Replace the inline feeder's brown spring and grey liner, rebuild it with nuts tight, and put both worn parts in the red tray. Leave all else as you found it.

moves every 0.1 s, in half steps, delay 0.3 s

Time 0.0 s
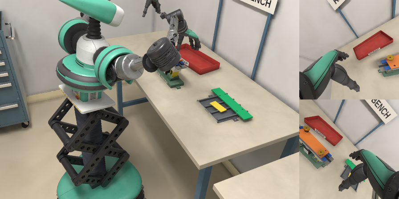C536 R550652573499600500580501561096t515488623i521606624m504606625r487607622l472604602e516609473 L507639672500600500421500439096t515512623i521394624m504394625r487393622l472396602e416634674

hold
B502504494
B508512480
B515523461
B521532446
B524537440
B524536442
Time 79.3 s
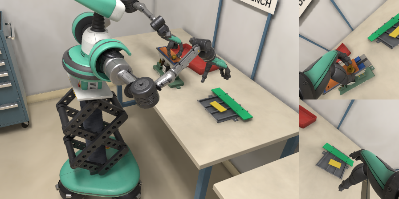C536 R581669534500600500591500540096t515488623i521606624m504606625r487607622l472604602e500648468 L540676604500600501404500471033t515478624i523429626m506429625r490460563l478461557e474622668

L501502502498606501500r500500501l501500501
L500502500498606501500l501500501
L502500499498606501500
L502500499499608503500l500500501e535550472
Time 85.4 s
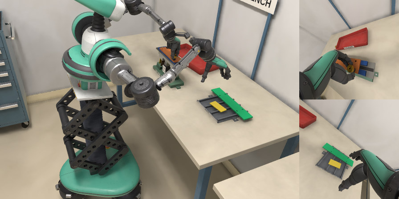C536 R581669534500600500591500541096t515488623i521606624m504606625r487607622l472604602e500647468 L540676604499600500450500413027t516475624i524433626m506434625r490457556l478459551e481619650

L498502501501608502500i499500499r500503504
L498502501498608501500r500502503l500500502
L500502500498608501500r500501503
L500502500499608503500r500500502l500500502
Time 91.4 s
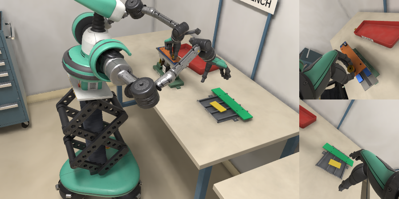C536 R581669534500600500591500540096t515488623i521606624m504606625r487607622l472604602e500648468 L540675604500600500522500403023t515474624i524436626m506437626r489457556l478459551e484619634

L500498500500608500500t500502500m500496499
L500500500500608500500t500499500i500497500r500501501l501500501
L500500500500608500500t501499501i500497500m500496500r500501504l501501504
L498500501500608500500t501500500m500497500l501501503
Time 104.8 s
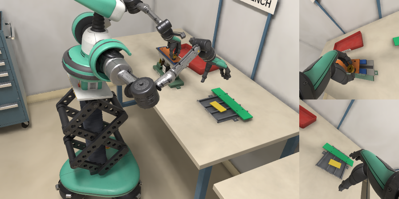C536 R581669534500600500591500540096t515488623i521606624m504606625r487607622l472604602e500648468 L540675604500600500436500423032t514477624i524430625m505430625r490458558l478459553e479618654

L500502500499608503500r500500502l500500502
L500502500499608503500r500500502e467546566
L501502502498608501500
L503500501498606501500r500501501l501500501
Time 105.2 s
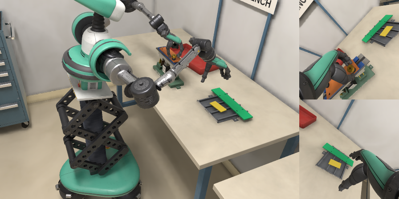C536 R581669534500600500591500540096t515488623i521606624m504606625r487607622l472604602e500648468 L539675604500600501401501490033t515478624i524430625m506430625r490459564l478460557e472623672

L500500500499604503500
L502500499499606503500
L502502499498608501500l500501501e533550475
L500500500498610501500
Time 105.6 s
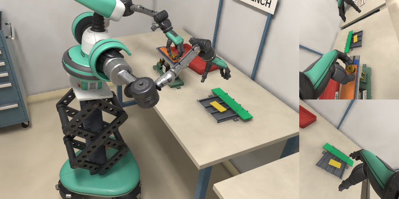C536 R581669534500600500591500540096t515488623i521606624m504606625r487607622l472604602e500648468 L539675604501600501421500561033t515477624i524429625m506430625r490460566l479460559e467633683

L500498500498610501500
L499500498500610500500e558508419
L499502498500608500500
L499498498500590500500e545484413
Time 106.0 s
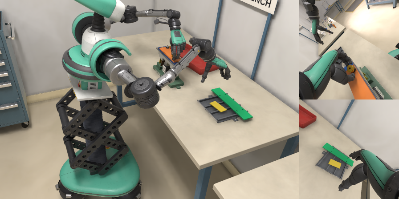C536 R581669534500600500591500540096t515488623i521606624m504606625r487607622l472604602e500648468 L540675604500600500485500599033t515477624i524429625m506430625r490460566l479461560e473644678

L499500498500568500500
L500498500502538499500
hold
L499500503
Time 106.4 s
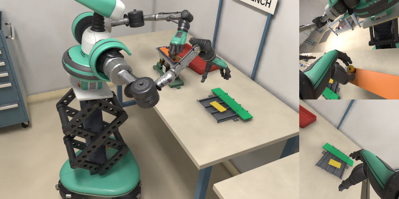C536 R581669534500600500591500540096t515488623i521606624m504606625r487607622l472604602e500647468 L540675603500600499551501586033t515477624i524429625m506430625r490460566l478461560e483644662

L499500503502500499500
Lt500498500i500501500m500502500
Lt500495500i500504500m500505500
Lt500495500
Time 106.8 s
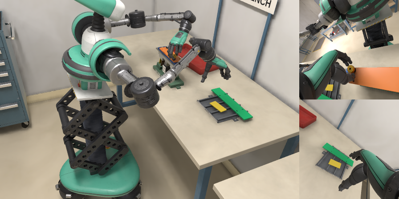C536 R581669534500600500591500541096t515488623i521606624m504606625r487607622l472604602e500647468 L540675604500600499561501579033t515477624i524429625m506430625r490460566l478461560e486643656

L500500500502498499500t500495500i500504500m500505500
L500500500503496501500t500498500i500504500m500505500
L500500500503492501500t500501500i500504500m500505500
L500500500500488500500i500505500m500500499
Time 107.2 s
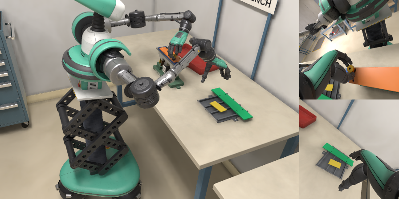C536 R581669534500600500591500540096t515488623i521606624m504606625r487607622l472604602e500647468 L540675604500600500561500579025t515473624i524433625m506434625r490460566l478461560e486643656

L501500502500478500500t500497499i499500500m500502499
L501500502500466500500t501491498i499501499m500503498r500499499l500500499
L501500502500440500500t501488498i499502499m499506499r500500497l501500497e472502562
L501500502499412498500t501490498i500504499
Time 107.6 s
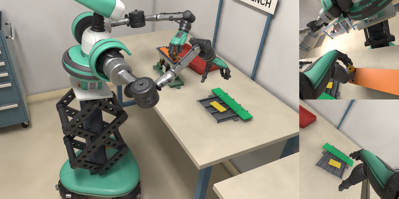C536 R581669534500600500591500540096t515488623i521606624m504606625r487607622l472604602e500647468 L540675604500600501555499583023t515475625i524437626m507436625r490460566l478461560e485643657

L498500501499394498500i499505499m500506498r500500497l501499497e444490591
L498500501499390498500t501490497i499506498r500500497l501499497
L500500500500390500500t501488497i499506498m500507497r500500497
L500500500498390501500r500500497l500500498e453448541
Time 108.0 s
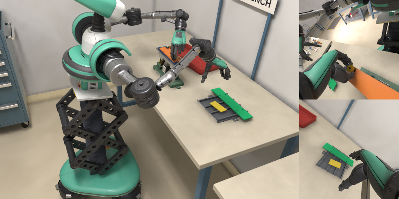C536 R581669534500600500591500540096t515488623i521606624m504606625r487607622l472604602e500648468 L540675604500600501510499600020t515471624i524435625m506436626r490460563l479461557e480644669

L500500500499392498500t502488497r500500497l500500498
L498500501499394498500l500500498
L498500501499392498500r500499498l500499498
L500500500500390500500e507434461
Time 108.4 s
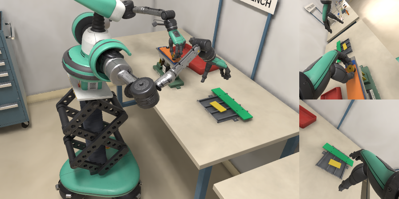C536 R581669534500600500591500540096t515488623i521606624m504606625r487607622l472604602e500648468 L540675604499600501437499578020t515471624i524436625m506437625r490460560l479460554e469637682

L500500500500390500500
L500500500500388500500r499499499l500499499e533448426
L500500500499388498500
L500500500500388500500e541470408
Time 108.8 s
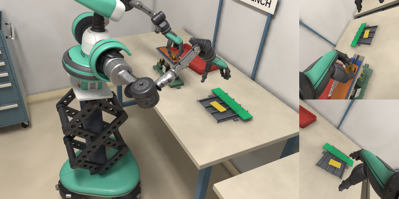C536 R581669534500600500591500540096t515488623i521606624m504606625r487607622l472604602e500648468 L540675604499600500401499513020t515471624i524436625m506437625r491459557l479459552e466624679

L500500500500390500500r500498499
L500500500500390500500
L499500498500390500500
L500500500501390502500e541536419
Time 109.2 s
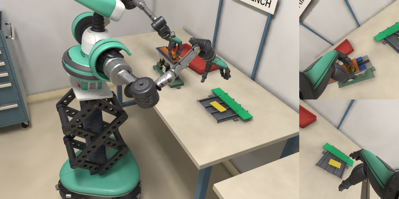C536 R581669534500600500591500540096t515488623i521606624m504606625r487607622l472604602e500647468 L540675604500600499421499439020t515471624i524436625m506437625r490458557l478458551e473615663

L500500500501408502500
L500500500500432500500
L498498501500460500500e507506472
L498500501
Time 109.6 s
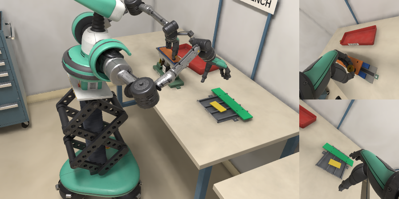C536 R581669534500600500591500540096t515488623i521606624m504606625r487607622l472604602e500648468 L540675604500600499486499401020t515471624i524436625m506437625r490457556l478458551e482618646

hold
L500500500500500500500t500490498i499505499m500505499
Lt500492498i499504499m500504499
hold
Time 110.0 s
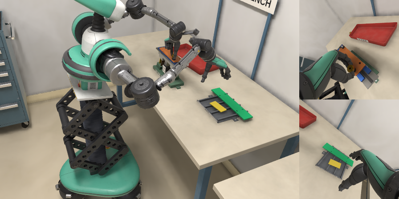C536 R581669534500600500591500541096t515488623i521606624m504606625r487607622l472604602e500648468 L539675604500600500511500401020t516471624i524436625m506437625r490457556l478458551e484621639

L500498500
L498494501t500491498
L498490501
L500488500e495490498
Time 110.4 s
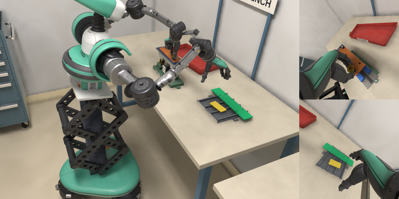C536 R581669534500600500591500540096t515488623i521606624m504606625r487607622l472604602e500648468 L540675604500600500511500401021t515472624i524436625m506437626r490457556l478458551e484621639

L500490500e495490498
L500492500e495490498
L500494500
hold
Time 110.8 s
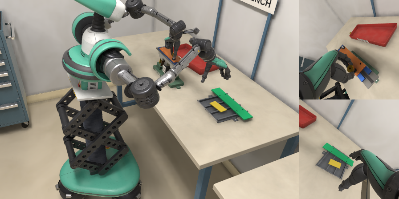C536 R581669534500600500591500540096t515488623i521606624m504606625r487607622l472604602e500648468 L540673604500600500511500401021t515472624i524436625m506437626r490457556l478458551e484620639

hold
L496484508500504500500
L491472522500508500500
L482472556500516500500e472468562
L474484586500524500500e451448582
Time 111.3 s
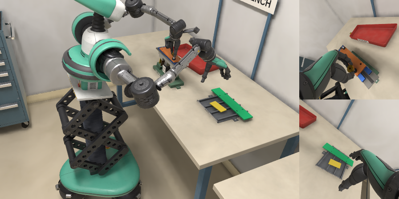C536 R581669534500600500591500540096t515488623i521606624m504606625r487607622l472604602e500647468 L540672604500600500511500401021t515472624i524436625m506437626r490457556l478458551e483619638

L469496607500528500500e433438591
L466502611500530500500t500489498i499505499m500506498e428454595
L465508609500532500500t500488497i499506499e428480601
L467512608501532502500t501487496m500507497e429500603
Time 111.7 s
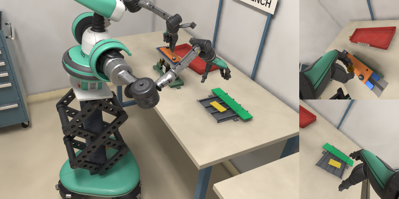C536 R581669534500600501591500540096t515488623i521606624m504606625r487607622l472604602e500648468 L537668614500600500500500400021t515472624i524436625m506437626r490457556l478458551e478612649

L470516609501530502500i499506498e425510598
L468518610500530500500e419518592
L467522608502530499500t501488497e415536593
L469522607502532499500e410546586
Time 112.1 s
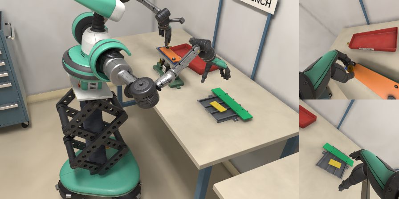C536 R581669534500600500591500540096t515488623i521606624m504606625r487607622l472604602e500648468 L530670637501600499477499403020t515471624i524436626m506437626r490457556l478458551e463607670

L469526607500530500500e406550575
L468528605500530500500e400552564
L468528605502530499500e400560554
L468532605503530501500e401562543
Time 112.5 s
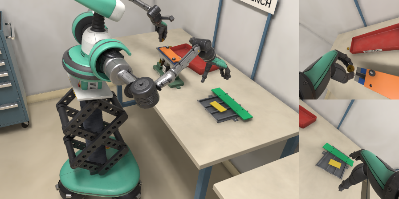C536 R581669534500600500591500540096t515488623i521606624m504606625r487607622l472604602e500647468 L523674659500600499456500410020t515472624i524436625m506437625r490457556l478458551e445613689

L468536603501530502500e403564531
L470538603500530500500e408574523
L469542601500528500500e418580515
L469546601502528499500e426572506
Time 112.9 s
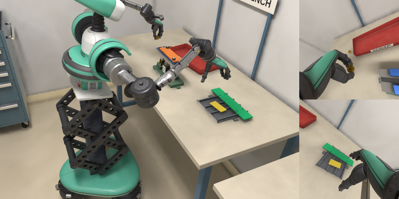C536 R581669534500600500591500540096t515488623i521606624m504606625r487607622l472604602e500648468 L516681681500600499438500422020t515472624i524436625m506437625r490457556l478458551e424625700

L470550598502528499500e437556497
L473554595502528499500
L476562590500526500500
L477572581500524500500
